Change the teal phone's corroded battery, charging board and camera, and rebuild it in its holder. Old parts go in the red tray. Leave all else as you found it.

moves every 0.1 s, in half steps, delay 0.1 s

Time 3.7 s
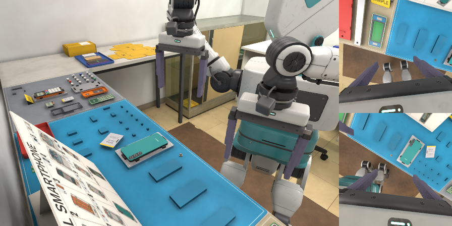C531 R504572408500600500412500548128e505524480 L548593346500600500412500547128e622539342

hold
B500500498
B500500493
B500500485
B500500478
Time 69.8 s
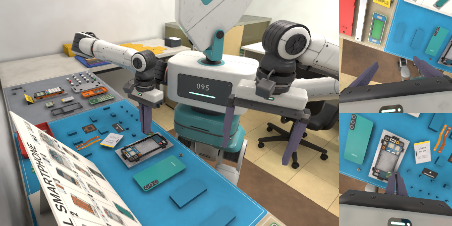C531 R471617412498600496424501565006e414549458 L547587350500600500410500543128e617544361

R403502489500556500500
R400502489500558500500
R401502487500558500500
R400500486500558500500
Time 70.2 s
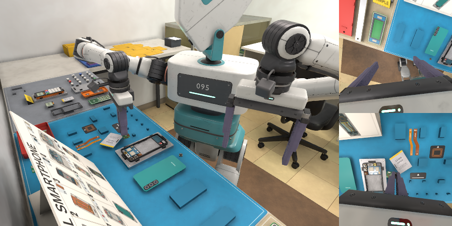C531 R450617410498600497458502591006e409556471 L547587350500600500410500543128e617544361

R400500486500558500500e495514530
R400502489500558500500
R401500487500558500500
R400500486501558501500
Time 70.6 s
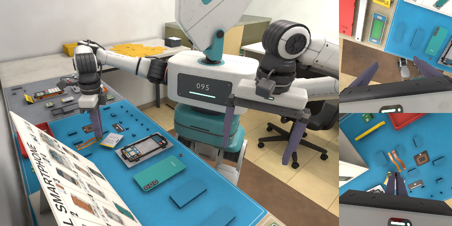C531 R428617407499600499502501600006e407561478 L547587350500600500410500543128e617544361

R400500486501558501500
R401500485499558501500
R400502486499558501500e502496490
R403502486500556500500
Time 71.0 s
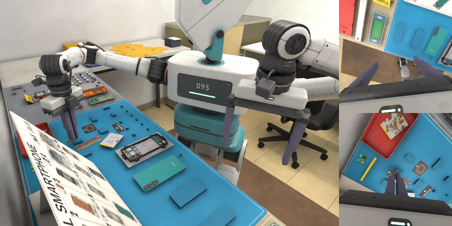C531 R406617404499600500545500589006e406563478 L547587350500600500410500543128e617544361

R411498486500552500500
R421500488499546501500
R442500489499534501500
R465500493500520503500
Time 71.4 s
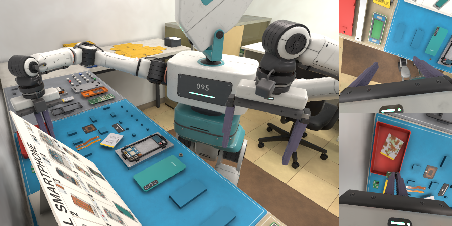C531 R387618402501600500575499566006e407562474 L547587350500600500410500543128e617544361

R484500496500510503500
hold
hold
hold
hold
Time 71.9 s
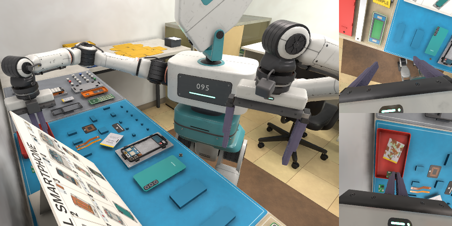C531 R384618401500600500580500561006e407561472 L547587350500600500410500543128e617544361

R501498499
R500498497
hold
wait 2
R501512504
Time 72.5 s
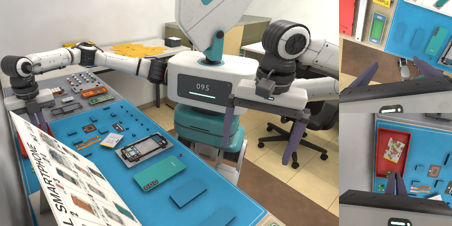C531 R384617401500600500580500561006e407561471 L547587350500600500410500543128e617544361

R500524506
R500528503
R501528501
R500522500
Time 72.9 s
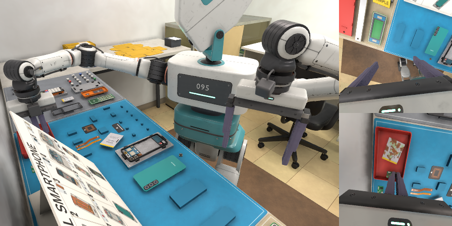C531 R384622401500600500579500561006e406563472 L547587350500600500410500543128e617544361

R500512500
R500506500
hold
hold
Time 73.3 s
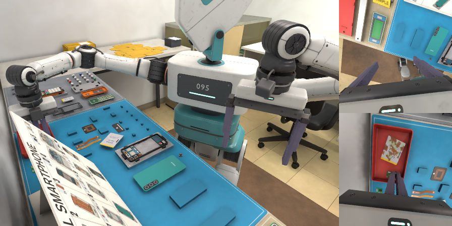C531 R384625401500600500579500561006e406564473 L547587350500600500410500543128e617544361

hold
hold
R499502501
hold
hold
R499502501500500500510
R499502501500500500506
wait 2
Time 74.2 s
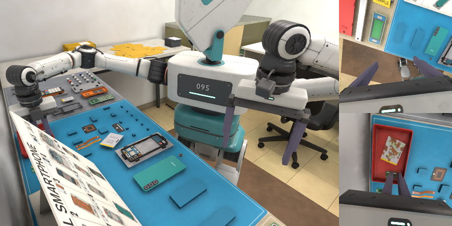C531 R384625402500600500580500561016e406564473 L547587350500600500410500543128e617544361

hold
hold
R500494500
R500482500
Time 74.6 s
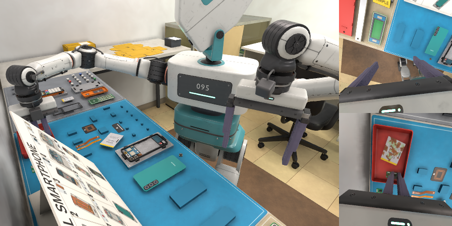C531 R384625402500600500580500561012e406564473 L547587350500600500410500543128e617544361

R501470496500496500500
R503462494500488500503
R504468490501472501500e506478486
R507484482503452506500
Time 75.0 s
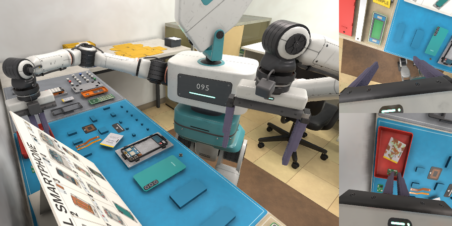C531 R384618401500600500575500566012e407562472 L547587350500600500410500543128e617544361

R510498476503438509500
R510502473503430509500
R510500473503428509500
R512500472504428507500
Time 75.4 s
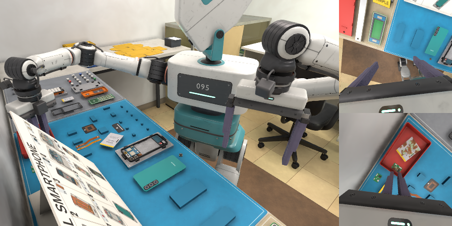C531 R386617395493600500535502594015e408560468 L547587350500600500410500543128e617544361

R507500468504428507500
R502502462501428507500
R496504456500428503500e506496475
R486502449500428503500
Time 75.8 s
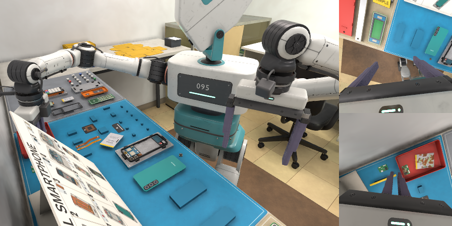C531 R387618388489599497480500598015e408560464 L547587350500600500410500543128e617544361

R484504449500436503500
R485512459500450500500
R488518473500468500500
R493522487499486501500
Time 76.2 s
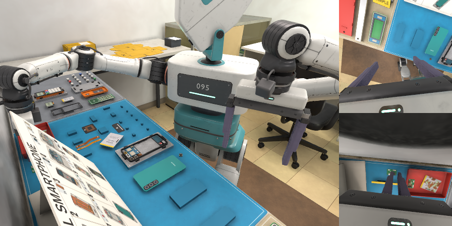C531 R384619378491599493441500581015e410560455 L547587350500600500410500543128e617544361

R497518494499496501500
hold
R500502500
hold
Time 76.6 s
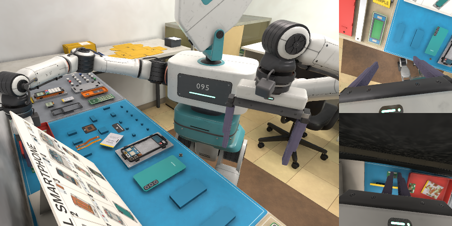C531 R384622377490599492438500578015e410562454 L547587350500600500410500543128e617544361

hold
R499506499
R499514499
R497516500
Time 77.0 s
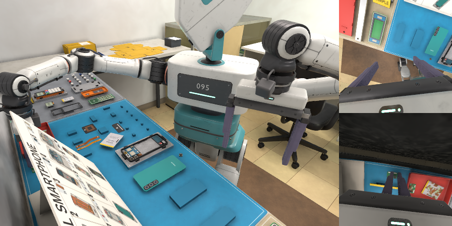C531 R383623377490599492438500578015e410562454 L547587350500600500410500543128e617544361

R499514501
R500508500
hold
hold
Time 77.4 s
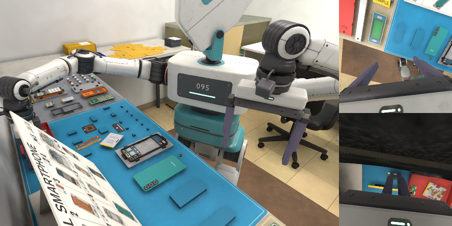C531 R383626377490599492438500578015e410563454 L547587350500600500410500543128e617544361

R500500500500500500492
hold
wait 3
R500500500500500500497
hold
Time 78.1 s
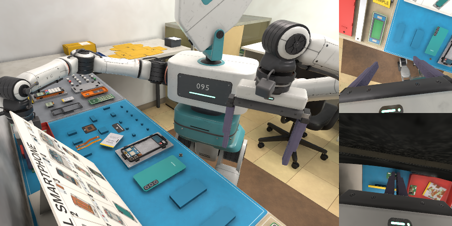C531 R383626377490599492438500578006e410563454 L547587350500600500410500543128e617544361

hold
R500488500500500500506
R501474501
R508462503
R520460506
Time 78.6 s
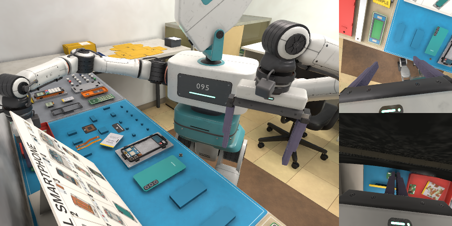C531 R383623377490599492438500578006e410562454 L547587350500600500410500543128e617544361

R544472513
R568490523
R583500531e494488540
R592502534e495492538
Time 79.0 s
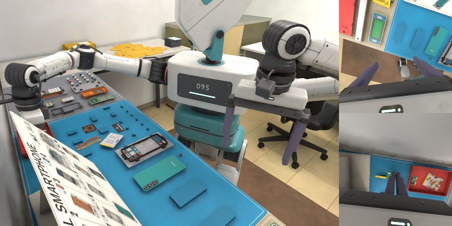C531 R393617380489599492438500578006e409560459 L547587350500600500410500543128e617544361

R597502534e495498530
R597502534e497498523
R597502534e500492517
R597502534
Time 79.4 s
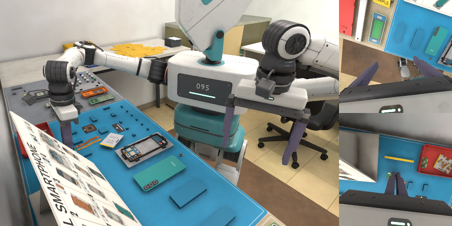C531 R413617387489599492438500578006e408558466 L547587350500600500410500543128e617544361

R597502534
R597502534
R597502534500502497500
R599502532
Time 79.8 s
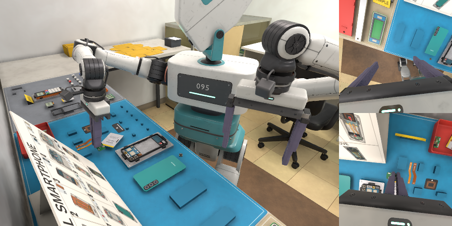C531 R435618395489599492438500578006e409556467 L547587350500600500410500543128e617544361

R599502532e514472475
R596502532
R597500534
R596502532
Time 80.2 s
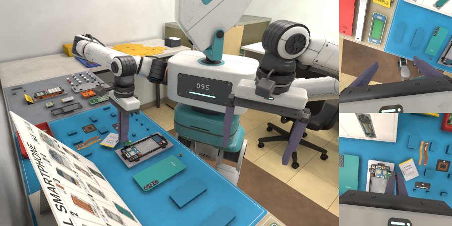C531 R456618402489599492439500579006e412551462 L547587350500600500410500543128e617544361

R590502529
R580500525e534464458
R559500518e529470469
R537500512
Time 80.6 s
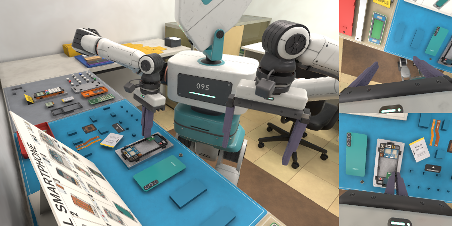C531 R476618409489599492439500579006e418543452 L547587350500600500410500543128e617544361

R517500506
R506500500501500499500
hold
hold
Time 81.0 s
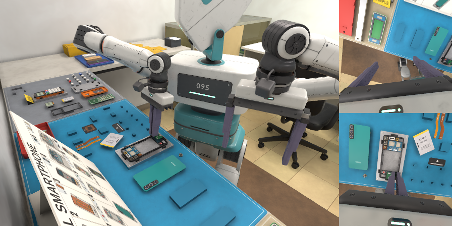C531 R481618410490599492439500579006e421541449 L547587350500600500410500543128e617544361

R500504500
R500508500
R500512500
R499512499
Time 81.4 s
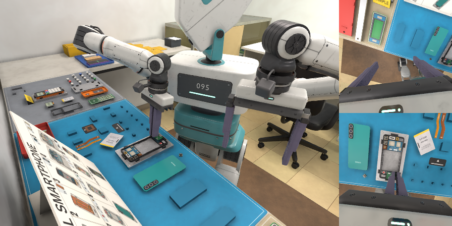C531 R481619410490599493439500579006e421541449 L547587350500600500410500543128e617544361

R499508499
hold
hold
R500500500500500500510
R500500500500500500507
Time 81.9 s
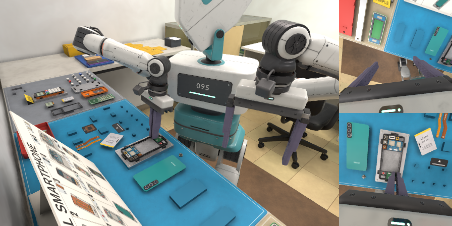C531 R481621410490599493439500579006e421542448 L547587350500600500410500543128e617544361

hold
hold
hold
R500498500
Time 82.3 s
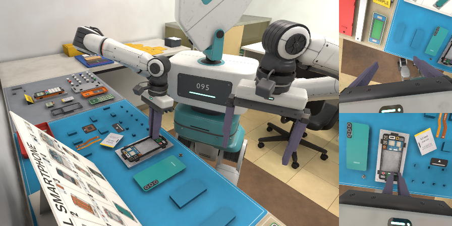C531 R481621410490599493439500579013e421542448 L547587350500600500410500543128e617544361

R501496499499500501487
R504496493496502504500
R506496486494500506500
R507496482494500508500
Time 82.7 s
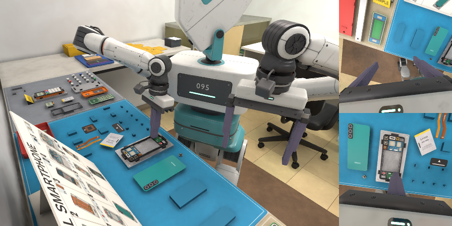C531 R481620410489599491439500579000e422541448 L547587350500600500410500543128e617544361

R507498485494500508500
R504504490496500504500
R500510497
R500514500500500500500
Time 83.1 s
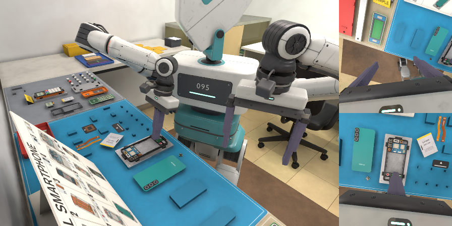C531 R482620406484598487439500579000e425539444 L547587350500600500410500543128e617544361

R500516500
R500522500
R500530500e503504492
R500530500e504504493
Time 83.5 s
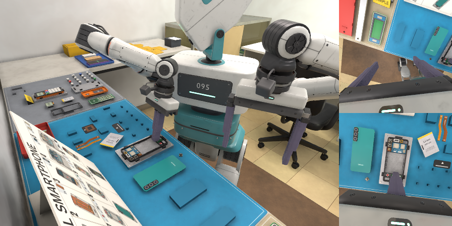C531 R482622406483598487439500579000e425539443 L547586350500600500410500543128e617544361

R500528500e500508492
R500516500e500506494
R500506500e500502500
R500502500e500502500
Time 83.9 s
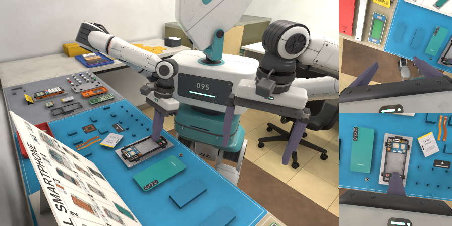C531 R482622406483598487439500579000e426538443 L547587350500600500410500543128e617544361

Re500502500
hold
hold
R500494500
